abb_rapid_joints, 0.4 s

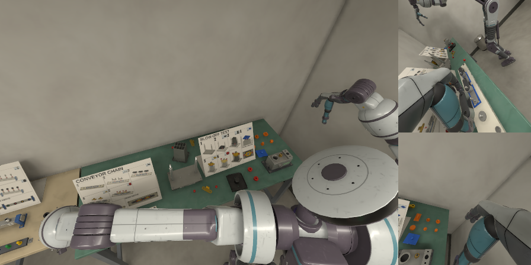R joints 109 57 -52 113 -107 101 -132, 667 -275 1341, 0 0 -100, 100 0 0, 119, tips 21 -14 152, 30 130 154, 6 130 155. L joints 46 114 -101 71 11 73 13, 115 899 934, 24 10 -97, -41 91 0, 48, tips 21 -12 153, 22 -105 155, 8 -56 78. Torso joints 496. Base. Camera -167 371 2012, 68 3 -73, 6 -100 1
T_ROB_R: MoveAbsJ [108.7,56.9,-52.4,113.1,-107.5,100.5,-132.2], vmax, fine, tool0;
T_ROB_R: g_MoveTo 119.0;
T_ROB_R: Set_thumb [21.3,-13.6,151.9];
T_ROB_R: Set_index [30.0,129.6,153.6];
T_ROB_R: Set_middle [5.7,130.3,154.5];
T_ROB_L: MoveAbsJ [46.4,114.1,-100.7,70.7,10.5,72.7,12.7], vmax, fine, tool0;
T_ROB_L: g_MoveTo 48.4;
T_ROB_L: Set_thumb [21.2,-11.7,153.3];
T_ROB_L: Set_index [21.8,-105.2,154.5];
T_ROB_L: Set_middle [8.5,-55.8,78.5];
Set_torso [495.7];
Set_base [0.0,0.0,0.0];

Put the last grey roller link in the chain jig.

T_ROB_L: MoveAbsJ [46.5,113.8,-101.3,70.8,10.8,72.0,12.6], vmax, fine, tool0;
T_ROB_L: g_MoveTo 33.4;
T_ROB_L: Set_thumb [22.3,-30.5,151.8];
T_ROB_L: Set_index [23.3,-86.6,153.5];
T_ROB_L: Set_middle [8.5,-55.8,78.4];
Set_base [0.0,0.1,0.0];
